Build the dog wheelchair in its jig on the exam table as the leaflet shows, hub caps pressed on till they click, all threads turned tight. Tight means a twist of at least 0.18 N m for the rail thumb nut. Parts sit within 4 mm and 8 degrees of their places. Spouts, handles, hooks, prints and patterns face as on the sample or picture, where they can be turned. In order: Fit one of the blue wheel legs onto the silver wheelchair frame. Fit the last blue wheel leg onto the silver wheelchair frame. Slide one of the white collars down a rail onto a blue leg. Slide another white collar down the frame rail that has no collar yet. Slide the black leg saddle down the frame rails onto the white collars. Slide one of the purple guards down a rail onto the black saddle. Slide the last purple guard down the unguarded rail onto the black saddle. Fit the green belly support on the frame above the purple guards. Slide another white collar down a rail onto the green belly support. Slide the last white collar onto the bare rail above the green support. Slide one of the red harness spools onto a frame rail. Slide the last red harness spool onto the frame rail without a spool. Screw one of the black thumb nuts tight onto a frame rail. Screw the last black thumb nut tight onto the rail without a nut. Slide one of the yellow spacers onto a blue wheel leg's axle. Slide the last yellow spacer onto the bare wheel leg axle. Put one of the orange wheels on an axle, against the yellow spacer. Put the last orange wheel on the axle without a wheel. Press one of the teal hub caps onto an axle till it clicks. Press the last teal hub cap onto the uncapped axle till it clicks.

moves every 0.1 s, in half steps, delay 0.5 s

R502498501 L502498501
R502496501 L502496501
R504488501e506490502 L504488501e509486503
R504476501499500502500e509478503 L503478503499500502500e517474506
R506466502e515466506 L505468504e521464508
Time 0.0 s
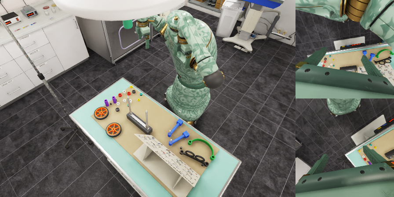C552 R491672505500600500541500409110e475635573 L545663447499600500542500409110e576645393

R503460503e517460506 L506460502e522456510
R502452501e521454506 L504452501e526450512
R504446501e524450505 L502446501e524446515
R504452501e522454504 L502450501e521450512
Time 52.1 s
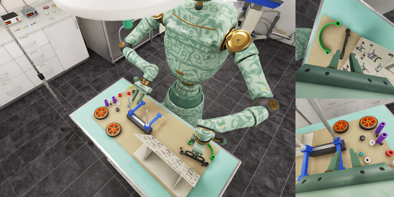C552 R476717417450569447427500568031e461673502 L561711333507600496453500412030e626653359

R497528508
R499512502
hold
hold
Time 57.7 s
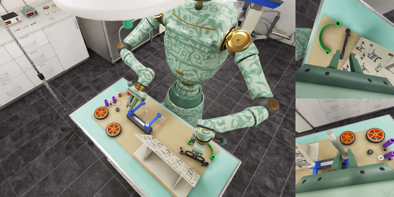C552 R470710398450568447427499568018e461668489 L561711333507600496453499412030e626653359

hold
R500500500500500500512
hold
hold
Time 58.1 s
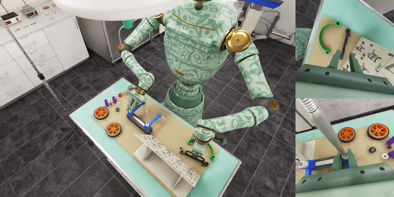C552 R470717398449568447427499568018e462670489 L561711333507600496453499412030e626653359

R501498503
hold
hold
hold
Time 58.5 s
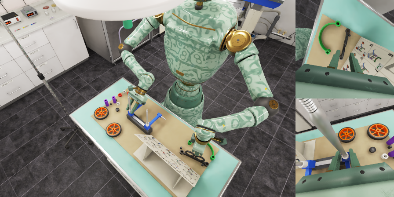C552 R470717398449568447427498568030e462670489 L561711333507600496453499412030e626653359

R512490513 L499514502
R525482531 L499528502
R524480545503498497500 L501532503
R516482555507494494500 L502528501
R504486570512490490500 L500520500
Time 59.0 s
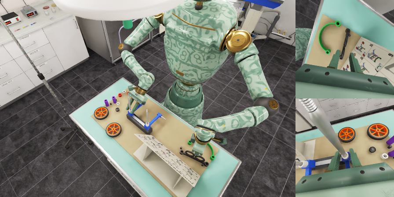C552 R470717398450568447427499568030e462670489 L561711333507600496453499412030e626653359

R494490585517486487500 L499510502
R489490594520484486500
R489490594520484486500
R491490576517488487500
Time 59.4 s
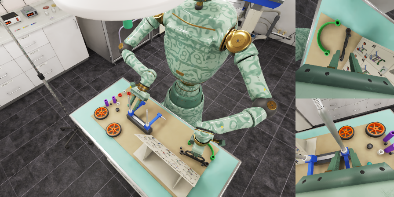C552 R474714404450569447426499568030e461671493 L561716333507600496453500412030e625655360

R494494551512492490500
R496496528
R498498510503498499500
R499500502
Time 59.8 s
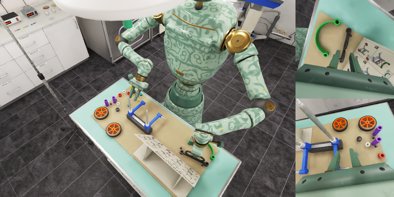C552 R473711420462578451420498560030e454665507 L561719333507600496453500412030e625656360

hold
hold
hold
hold
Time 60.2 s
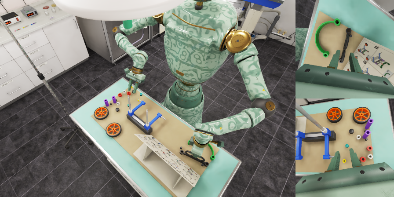C552 R472710432470585456416499555030e450658518 L561719333507600496453500412030e625656360

R500500500
hold
R499500502
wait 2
L500516500
L500532500
L500544500
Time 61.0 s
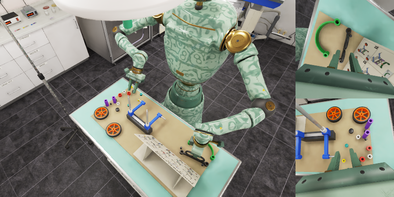C552 R472710432471585457416499554030e450658518 L561719333507600496453500412030e625656360

L500546500
L500540500
L502530501
L499516502
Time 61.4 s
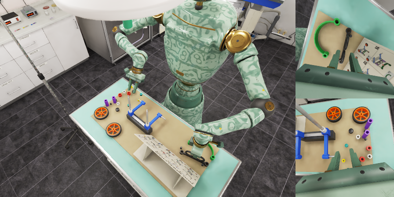C552 R472710433470585457416499554030e450658518 L561721333507600496453500412030e625657360

L499508502
hold
hold
L500498500500500500470
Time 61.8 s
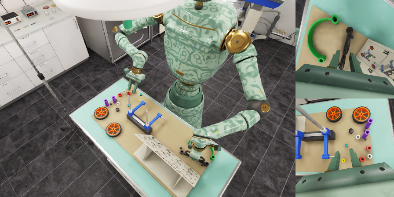C552 R472710433471585457416499554030e450658518 L561730333507600496453500412030e623661362

hold
hold
L502500501
hold
hold
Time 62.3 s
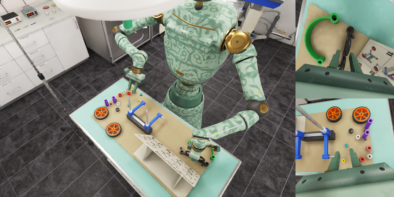C552 R472710433470585457416499554030e450658518 L561732333507600496453500412030e623662363

R477502498495500502503 L499478502
R448504496492500505500 L497458503500502500500
R422506497486500508500 L488450510501504498500
R404508494483500511500 L475452521501508496500
R398508494481500512500 L458450533503512492500
